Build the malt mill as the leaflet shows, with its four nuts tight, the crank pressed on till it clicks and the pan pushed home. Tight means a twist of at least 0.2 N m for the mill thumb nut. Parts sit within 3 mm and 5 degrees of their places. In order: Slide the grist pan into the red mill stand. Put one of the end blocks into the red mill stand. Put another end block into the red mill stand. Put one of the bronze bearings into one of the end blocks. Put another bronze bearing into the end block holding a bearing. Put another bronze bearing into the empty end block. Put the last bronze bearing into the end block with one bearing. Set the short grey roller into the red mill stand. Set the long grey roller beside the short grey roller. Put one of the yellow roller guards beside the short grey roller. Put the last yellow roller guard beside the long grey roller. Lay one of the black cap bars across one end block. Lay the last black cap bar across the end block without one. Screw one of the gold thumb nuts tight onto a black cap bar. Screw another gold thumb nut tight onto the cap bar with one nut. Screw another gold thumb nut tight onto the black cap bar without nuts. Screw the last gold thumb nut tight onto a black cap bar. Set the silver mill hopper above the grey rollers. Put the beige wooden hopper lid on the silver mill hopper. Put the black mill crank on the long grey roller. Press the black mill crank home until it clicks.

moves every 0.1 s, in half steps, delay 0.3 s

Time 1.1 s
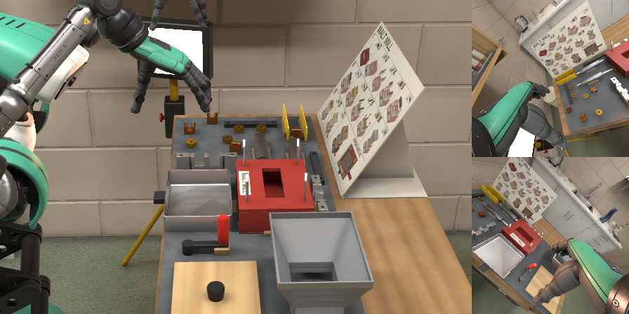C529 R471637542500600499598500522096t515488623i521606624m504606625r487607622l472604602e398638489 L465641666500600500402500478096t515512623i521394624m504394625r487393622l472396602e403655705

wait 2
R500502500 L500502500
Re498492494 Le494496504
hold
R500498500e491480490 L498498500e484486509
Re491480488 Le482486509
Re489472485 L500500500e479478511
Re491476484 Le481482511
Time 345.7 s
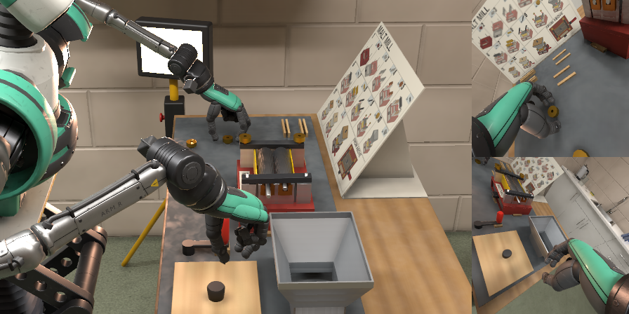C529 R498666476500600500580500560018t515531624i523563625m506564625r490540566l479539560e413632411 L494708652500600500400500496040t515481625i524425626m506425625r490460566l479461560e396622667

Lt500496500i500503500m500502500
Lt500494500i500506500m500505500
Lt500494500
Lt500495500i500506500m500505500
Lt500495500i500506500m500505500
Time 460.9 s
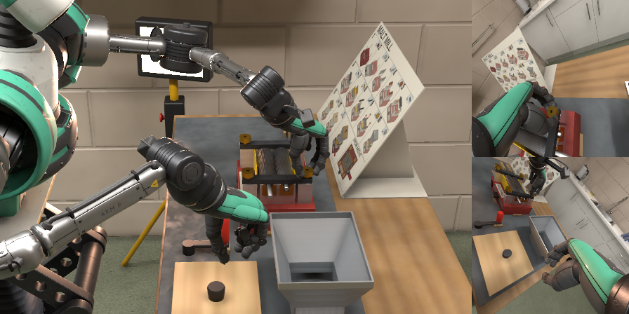C529 R498666476500600500580500560018t515531624i523563625m506564625r490540566l479539560e413632411 L535680561500600499419500442016t515470624i524439625m505438625r490460561l479460555e471640621

L500500498500554500500t498476491
L500500498500536500500t495476491r500499499l500499499
L500500500498518500500t493478492l500499499
Lt493479492m501509496r499499499
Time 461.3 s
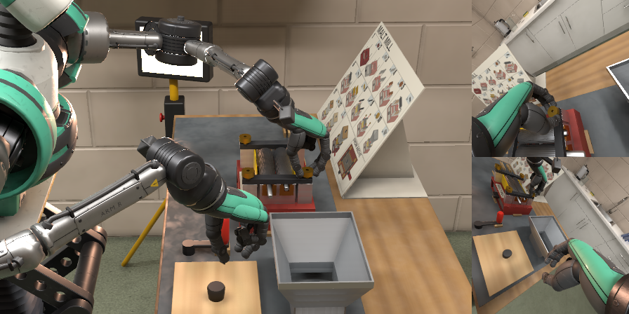C529 R498666476500600500580500560018t515531624i523563625m506564625r490540566l479539560e413632411 L535680562500600500404500472015t520470624i524439625m506439624r490459558l479459552e467639629

Lt492480492r499499499
Lt491480493m501508497r499498499
L498500500500504500500i498510497
L498500500500514500500t490480493
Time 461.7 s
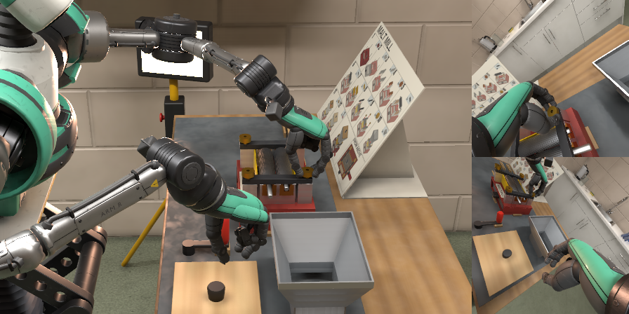C529 R498666476500600500580500560018t515531624i523563625m506564625r490540566l479539560e413632411 L535680562500600499401500488015t521469624i524439625m505439624r490459556l478458551e465639633

L498500500500524500500
L498500502500536500500t489482493e486492523
L498500502500538498500i498510497m500508497
L498500502500534498500t488483494
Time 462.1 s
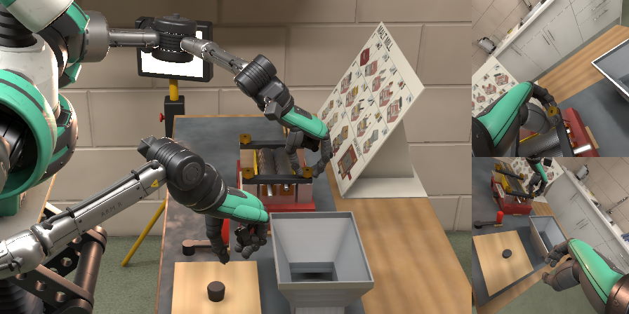C529 R498666476500600500580500560018t515531624i523563625m506564625r490540566l479539560e413632411 L535679562500600499400500492015t520469624i524438625m506439625r490457556l478458551e465639633

L498500502500522500500
L500500504500512500500
hold
Lt488484494i499508497m500508497
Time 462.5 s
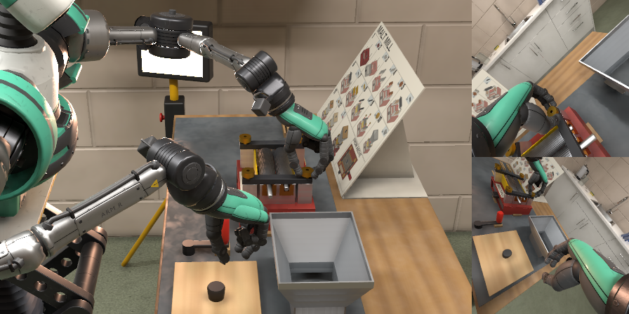C529 R498666476500600500580500560018t515531624i523563625m506564625r490540566l479539560e413632411 L535679561501600499401501515015t520468624i524438625m506438625r489457556l478458551e463638637

hold
Lt493491497i499504498m500504498
Lt499499500i499500500m500501500
Lt500501500i500499500m500499500
Lt499502500i500499500m500499500
Lt498502500i500499500m500498500
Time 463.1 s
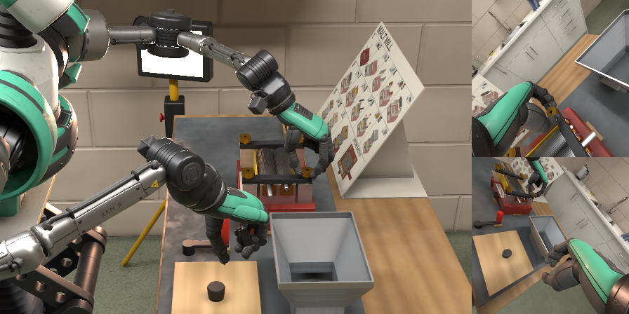C529 R498666476500600500580500560018t515531624i523563625m506564625r490540566l479539560e413632411 L535679561501600499402501520015t521468624i524439625m506437625r489457556l478458551e462638638

Lt499503500i499498500m500497500
Lt497508500i499492500m500492500r500501502l500501501
Lt495509500i499491500m500494500r500502506l500500503
Lt495504500i500494500r500501504l500501504
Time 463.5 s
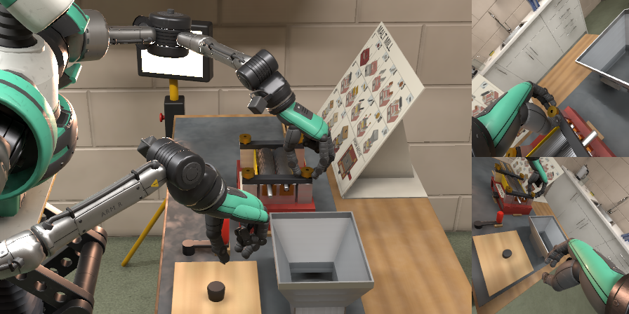C529 R498666476500600500580500560018t515531624i523563625m506564625r490540566l479539560e413632411 L535679562501600499402501520021t521471624i524436625m506435626r489457556l478458551e462638638

Li501499500r501503504l501502506
Lr501502504
hold
Lr500500502l500500502
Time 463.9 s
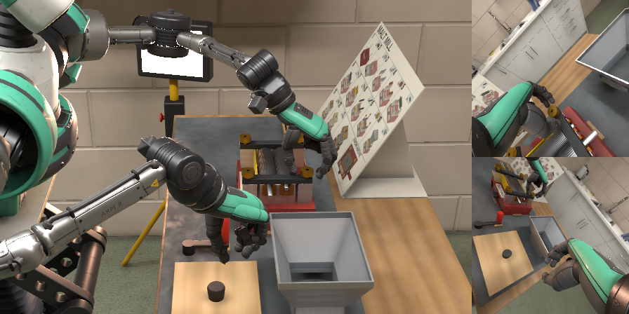C529 R498666476500600500580500560018t515531624i523563625m506564625r490540566l479539560e413632411 L535680562501600499402501520036t516479624i523427625m506429626r490459560l478459555e462638638

Lr500500502
hold
Lt499496500i500505500m500506499r499499501
Lt499490500i500511500
Lt500490500m500506500
Lt500496500m500505500
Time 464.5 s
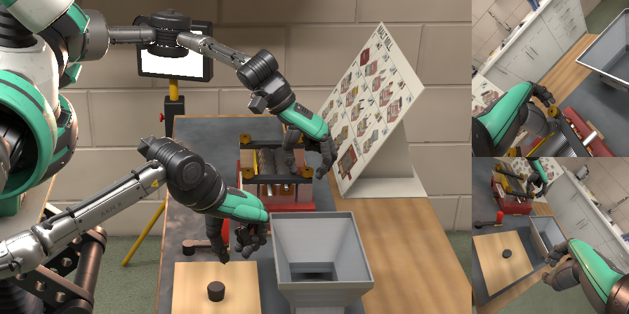C529 R498666476500600500580500560018t515531624i523563625m506564625r490540566l479539560e413632411 L535680562501600499402501520034t516478624i524428625m506429626r491461565l478461559e462638638

Lt500502500i499500500m500505500
Lt501494498i499505498m500502499
Lt502480493i498512496m500506496r500500498l501500498
Lt503475492i498514496m500508496r500500497
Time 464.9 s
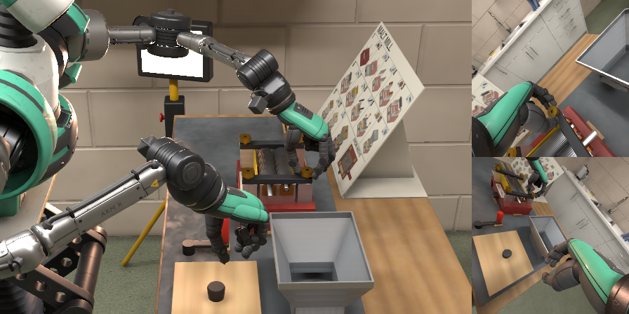C529 R498666476500600500580500560018t515531624i523563625m506564625r490540566l479539560e413632411 L535679562501600499402501520020t515471625i525436626m506436625r490460566l478461559e462638638

Lt502478493i498513496l501499497
Lr500500497
Lt502481493i498512496m500507497r500500497l501500498
Lt503482494m500506497l500500498
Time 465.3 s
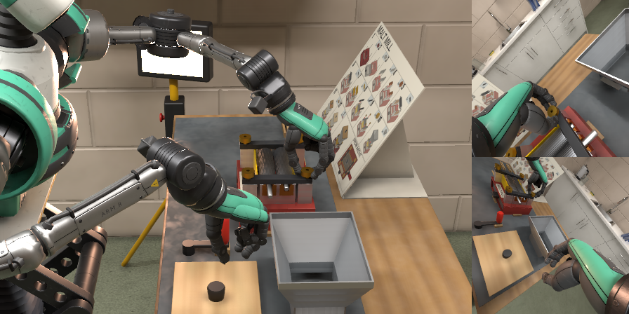C529 R498666476500600500580500560018t515531624i523563625m506564625r490540566l479539560e413632411 L535680562501600499402501520016t515469624i524437626m506438624r490460563l479461558e462638638

Lt502483495i497511497m500506498r500499497l500500498
Lt502484495i497510497m500505498l500500498
Lr500499497l500499498
Lt502485495l500499498
L500500500500506500500r500499498l500499498
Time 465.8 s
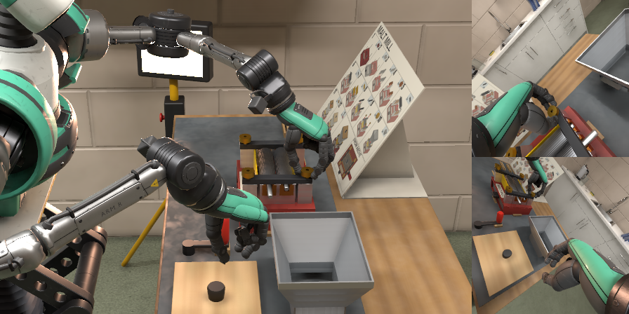C529 R498666476500600500580500560018t515531624i523563625m506564625r490540566l479539560e413632411 L535680562501600499402501520017t515469624i524437626m506438624r490460559l478460554e462638638

L500500500500518500500t502485496m500504498
L500500500500536500500r500499499
L500498500500554500500t502484495r500498499
L500498500500558500500
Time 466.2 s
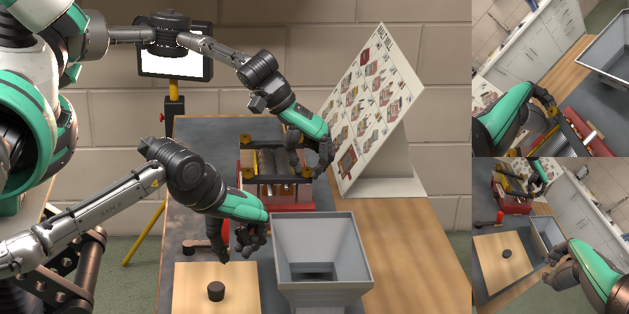C529 R498666476500600500580500560018t515531624i523563625m506564625r490540566l479539560e413632411 L535680562501600499403501523017t515470624i524437626m506438624r490459557l478459552e462638638

L500498500498548500500t498484494m500504498
L498498498498534500500t496481494i498513496m500505499
Lt495478492i498514495m500507498
Lt496477491i498514495m500509496
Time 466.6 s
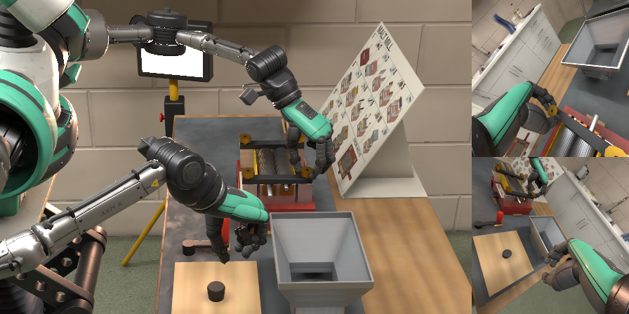C529 R498666476500600500580500560018t515531624i523563625m506564625r490540566l479539560e413632411 L535680562500600500416501555016t520469624i524437626m506439624r490457556l478459551e460638640

Lt496477491i499513495
Lt495478492i499512496
Lt495479492m500508497
L500498502500504500500t494479492i498510496
L500498502500516500500t494480493
L502498502500530498500t493481493m500507497e502494498
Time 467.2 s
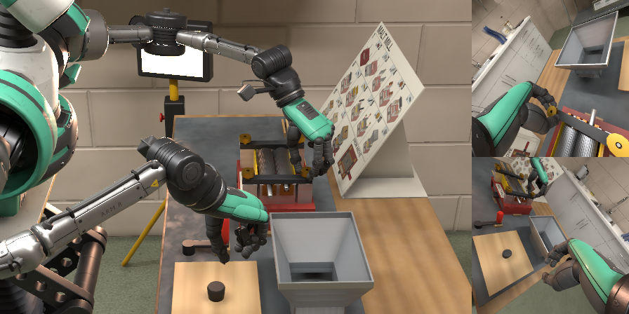C529 R498666476500600500580500560018t515531624i523563625m506564625r490540566l479539560e413632411 L535680562500600499422501563015t519469624i525439625m506438624r490457556l478459551e460638641

L502498502500538498500i498510497
L502498502500538500500
L502498502500526500500
Lt491480493i498510497m500508497
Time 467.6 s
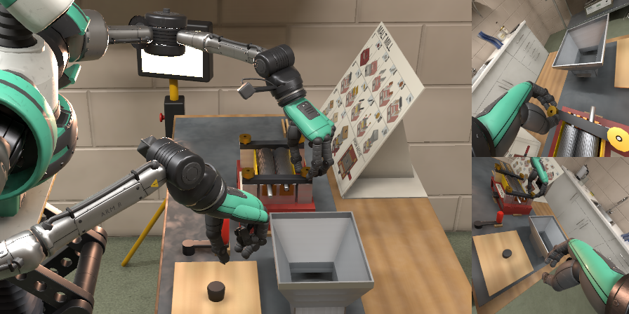C529 R498666476500600500580500560018t515531624i523563625m506564625r490540566l479539560e413632411 L535680562501600499429501571015t519469624i525438625m506438624r490457556l478459551e460638641

hold
Lt489481493i498509497
L504500502500504500500t488483493i498508497
L504500502500514500500m500507497
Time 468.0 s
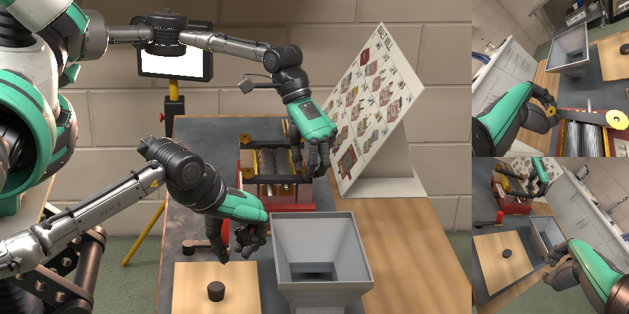C529 R498666476500600500580500560018t515531624i523563625m506564625r490540566l479539560e413632411 L534680562501600499443501582014t520468624i525439625m506438624r490457556l478459551e460638640

L504500502500526500500t489484494i498507498
L504498502500534500500m501507497
L504498502500534498500t488483493
L504498502500524498500
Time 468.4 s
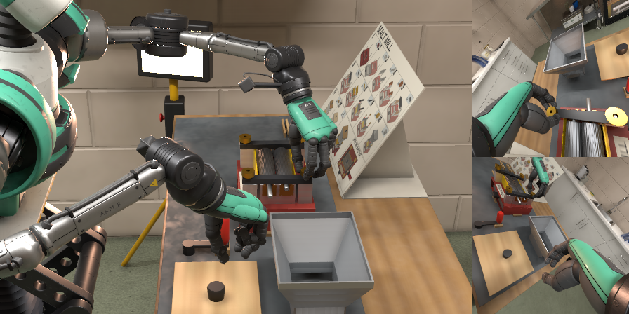C529 R498666476500600500580500560018t515531624i523563625m506564625r490540566l479539560e413632411 L534680562500600499447501585014t520468624i525440625m505437625r490457556l478459551e461639639

hold
hold
Lt494488496i499506498m501506498
Lt496495498i500502499m500502499
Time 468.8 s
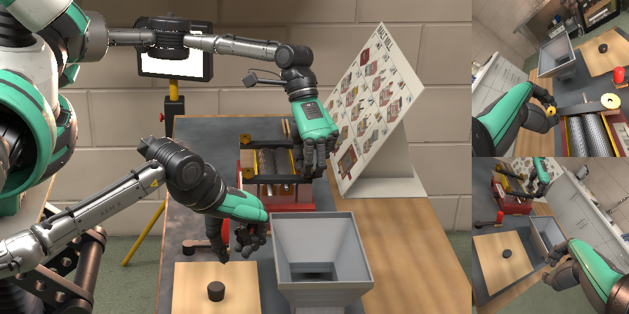C529 R498666476500600500580500560018t515531624i523563625m506564625r490540566l479539560e413632411 L534680562501600499464501593014t521467624i524440625m506437625r490457556l478459551e462640637

Lt499500500i500499500m500499500
Lt498501500
Lt498502500i499498500m500498500
Lt498502500i500498500m500498500
Lt497505500i500494500m500495500r500501501l500500501
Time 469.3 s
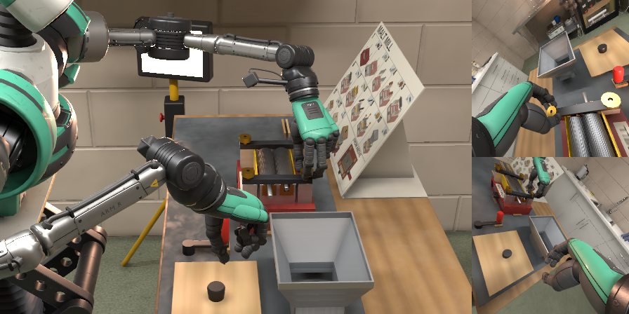C529 R498666476500600500580500560018t515531624i523563625m506564625r490540566l479539560e413632411 L534680562501600499464502593016t523469624i525438625m506436625r490457556l478459551e462640637

L500500500t495508500i499491499m500493500r500502504
Lt494507500m500496500r500501503l501502505
Lt496503500i499496500r500501506l501501503
Li500500501m501500500l501502504
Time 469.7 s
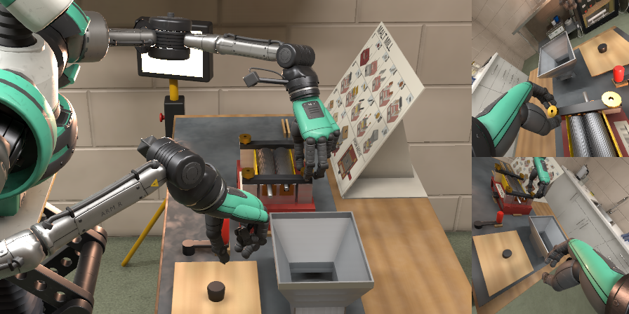C529 R498666476500600500580500560018t515531624i523563625m506564625r490540566l479539560e413632411 L535679562501600499465501594025t521473624i525433625m506432625r490457556l478459552e463640636

Lr500500502l501502503
Lt499500500r500500502
Lr500500502l500500502
hold
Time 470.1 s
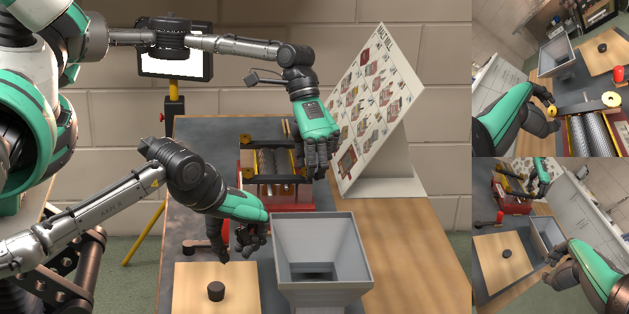C529 R498666476500600500580500560018t515531624i523563625m506564625r490540566l479539560e413632411 L535680562501600499465501594034t516478624i524428625m506429625r490459563l479461556e463640636

L500500500500498500500r500500502
L500500500500478500500l500499501
L500500502500454502500r500501501
L500498502500428502500
L498500500502412502500e487506513
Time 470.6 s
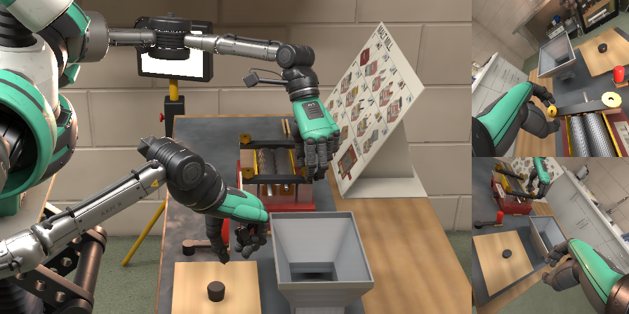C529 R498666476500600500580500560018t515531624i523563625m506564625r490540566l479539560e413632411 L535680562501600499463501593034t515478624i524429626m507429625r490459565l479461559e463640636

L498500498502398500500e495540492
L500500498500386500500e508550470
L502498498500378500500t500496501i500506500m500504501
L502498498502376500500t500490501m500510501
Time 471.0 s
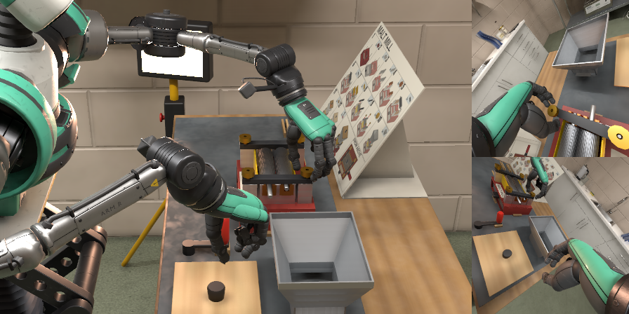C529 R498666476500600500580500560018t515531624i523563625m506564625r490540566l479539560e413632411 L535680562500600500421500562034t515478624i524429626m507429625r490460566l479461560e460639640

L500500498502386500500t500490500i500506500m500510500
L498500498502408500500t500494500i500506500
L500500500502438502500t501493498i500504499m499502498l500500499e527498450
L500500500502470502500t503484495i499507498m499506497r500500497l500500497
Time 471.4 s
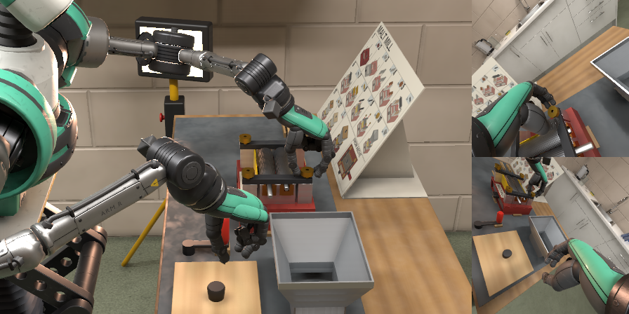C529 R498666476500600500580500560018t515531624i523563625m506564625r490540566l479539560e413632411 L535680562500600498402500482023t515473625i524434626m507435626r490460566l479461560e464647632

Lt504479493i498508497m499508496l501500497
Lr500500497
Lt505478493i498510497m500509497r500500497l501499498
Ll500500498
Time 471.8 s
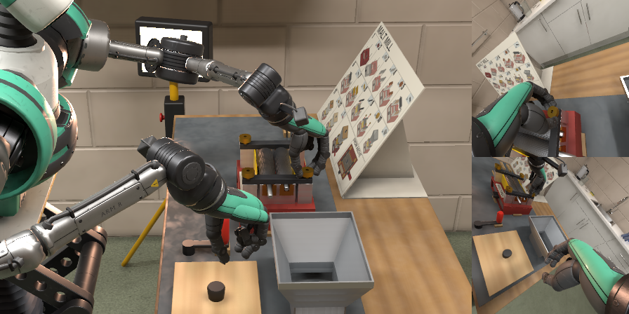C529 R498666476500600500580500560018t515531624i523563625m506564625r490540566l479539560e413632411 L535680562501600499415500448017t513470625i524437625m506438625r490460564l478461558e469647621

Lt505479493m500508497r500500497l500500498
Lt505480493r500500497l500500498
L500498500500506500500t505481494i499509497m500507497l500499498
L500498500500520500500t505482494i499508497m500506497r500499498l500499498
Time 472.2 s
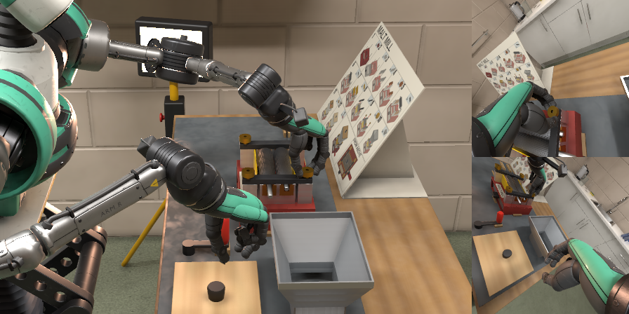C529 R498666476500600500580500560018t515531624i523563625m506564625r490540566l479539560e413632411 L535680562501600499415500448016t513470625i523438625m506439625r491460561l479460555e469647621

L500500500500538502500m500506498l500499498
L500500500500558502500t504483495r499499498
L500498500500564500500t502481494i499509497l500499499
L500498498500554498500
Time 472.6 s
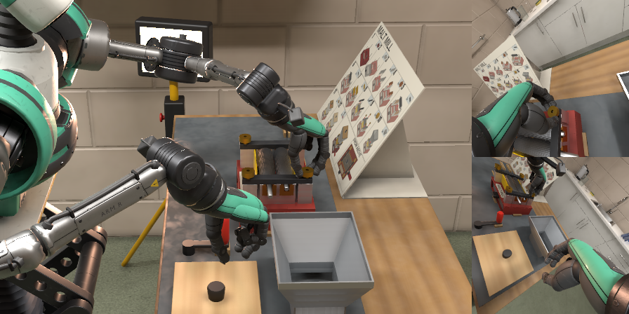C529 R498666476500600500580500560018t515531624i523563625m506564625r490540566l479539560e413632411 L535680562501600499411500455017t515470624i524437625m506439625r491460558l479459553e468647623

L500498498500536500500t497480493i498511497r500498499
L500498496498518500500t495481494i498510497
hold
Lt493482494m500503499
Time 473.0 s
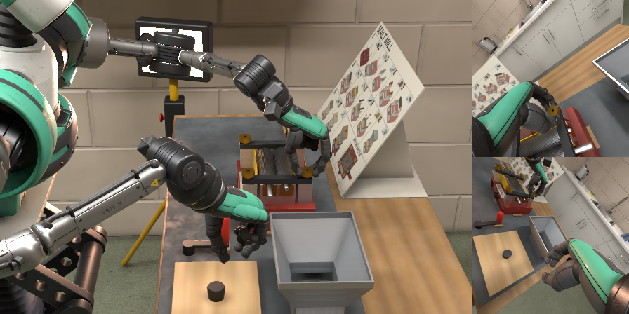C529 R498666476500600500580500560018t515531624i523563625m506564625r490540566l479539560e413632411 L535680562501600500400501492016t520470625i524437625m506441624r490459556l478458551e464647631

hold
L500498496500508500500t492483494
L500498496500522500500
L500498496500534500500t491484494i499510497e491490517
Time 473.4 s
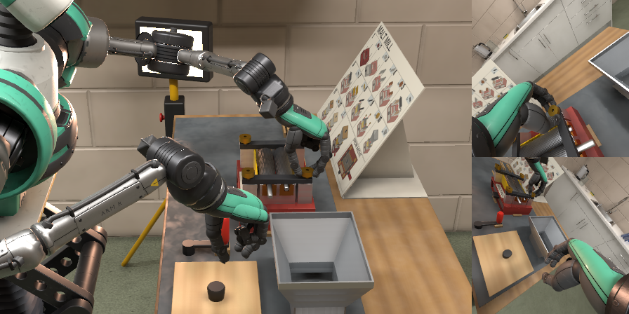C529 R498666476500600500580500560018t515531624i523563625m506564625r490540566l479539560e413632411 L535680562501600499400501497015t520469624i524436625m505441625r490457556l478458551e463647633

L500498496500540500500
L500498494500534500500t489484494m501502499
L500498494498520500500
Lt496482494i498511496
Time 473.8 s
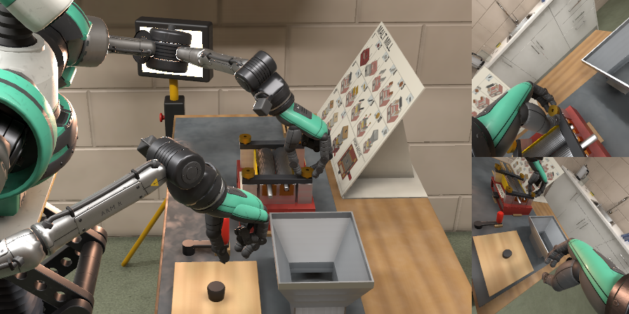C529 R498666476500600500580500560018t515531624i523563625m506564625r490540566l479539560e413632411 L535680563501600500401501512015t520469624i524436625m505441625r490457556l478458551e462646635

Lt502484496i498512497
L497498492t505486497
L495498492500508500500t510489498i498509498m500503499
L495498492500518500500t510491498i498508498
